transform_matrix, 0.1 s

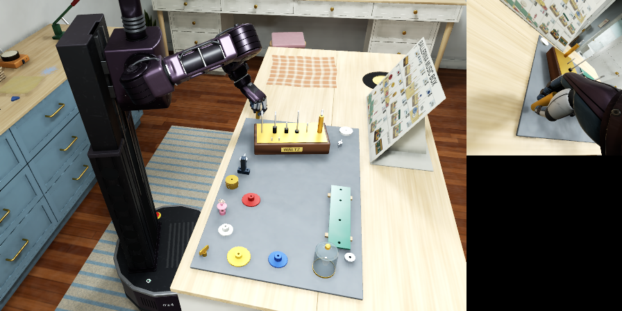R 433 47 932, 0 0 -100, 80 -60 0, 8, tips 13 30 104, 20 51 105, 6 50 105, -8 34 49, -18 33 44. Base. Camera 302 -1131 1704, 2 77 -64, 100 -6 -5
matrix: 0.605 0.797 -0.002 0.433 0.797 -0.605 0.002 0.047 0.001 -0.003 -1.000 0.932; gripper: 0.008; thumb: 0.013 0.030 0.104; index: 0.020 0.051 0.105; middle: 0.006 0.050 0.105; ring: -0.008 0.034 0.049; little: -0.018 0.033 0.044
base: 0.000 0.000 0.000

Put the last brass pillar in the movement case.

matrix: 0.645 0.764 -0.002 0.432 0.764 -0.645 0.003 0.025 0.001 -0.004 -1.000 0.965; gripper: 0.000; thumb: 0.014 0.043 0.099; index: 0.018 0.043 0.102; middle: 0.005 0.043 0.102; ring: -0.008 0.034 0.048; little: -0.018 0.034 0.043
